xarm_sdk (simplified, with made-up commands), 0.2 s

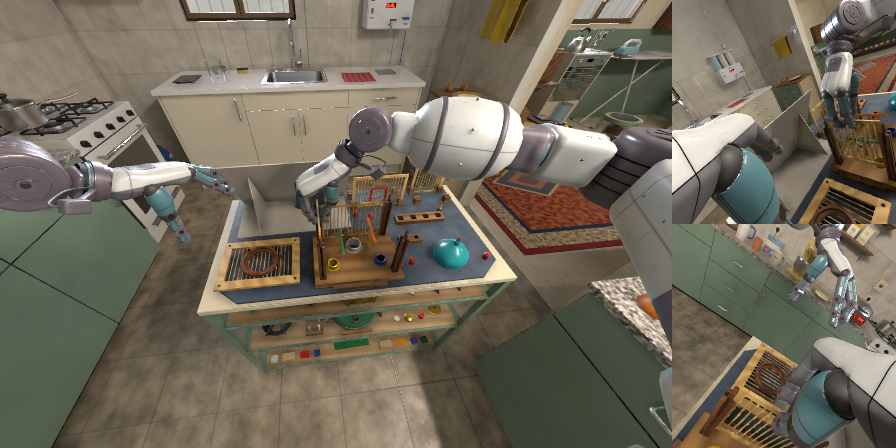R 637 -73 218, 2 2 -100, 14 99 3, 1, tips 21 46 153, 30 66 155, 5 68 154. L 646 181 280, 8 -29 -95, -72 65 -25, 119, tips 21 14 152, 30 -130 154, 6 -130 154. Base. Head -14 46. Camera 210 -19 628, 68 -16 -72, -24 -97 0
right.set_servo_cartesian([636.7, -72.6, 218.4, 178.4, 1.2, 171.8])
right.set_gripper_position(4)
right.move_thumb(21.3, 46.0, 153.0)
right.move_index(30.0, 66.3, 154.8)
right.move_middle(5.3, 67.6, 154.5)
left.set_servo_cartesian([646.4, 180.9, 279.5, -165.1, -9.1, -134.6])
left.set_gripper_position(850)
left.move_thumb(21.4, 13.5, 151.9)
left.move_index(29.9, -129.6, 153.6)
left.move_middle(5.8, -130.1, 154.5)
base.move(0.0, 0.0, 0.0)
head.move(-13.6, 45.7)

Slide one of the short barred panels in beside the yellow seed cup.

right.set_servo_cartesian([636.7, -72.6, 193.5, 178.4, 1.3, 171.7])
right.set_gripper_position(0)
right.move_thumb(23.3, 57.0, 150.0)
right.move_index(29.2, 59.0, 152.2)
right.move_middle(5.6, 65.1, 153.1)
left.set_servo_cartesian([646.4, 180.8, 279.7, -165.1, -9.1, -134.6])
base.move(0.0, -0.1, 0.0)
